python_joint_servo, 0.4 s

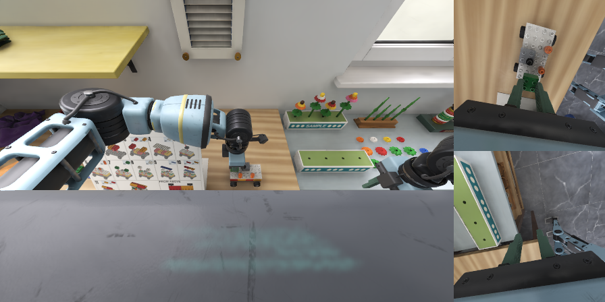R joints 108 100 -109 133 -101 79 -56, 262 -437 172, 0 1 -100, -100 -1 0, 30. L joints 94 8 -101 96 -102 79 0, 384 -29 119, 0 0 -100, -100 -1 0, 25. Torso joints 492. Base. Head 0 57. Camera 117 0 623, 55 0 -84, 0 -100 0
right.servo_j([1.880, 1.744, -1.909, 2.324, -1.758, 1.382, -0.981])
right.gripper.move(0.030)
left.servo_j([1.634, 0.143, -1.760, 1.674, -1.772, 1.384, 0.004])
left.gripper.move(0.025)
torso.move(0.492)
base.move(0.000, 0.000, 0.000)
head.move(0.001, 0.994)

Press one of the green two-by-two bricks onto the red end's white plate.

left.servo_j([1.601, 0.139, -1.781, 1.641, -1.793, 1.357, -0.024])
left.gripper.move(0.010)
head.move(0.002, 0.992)
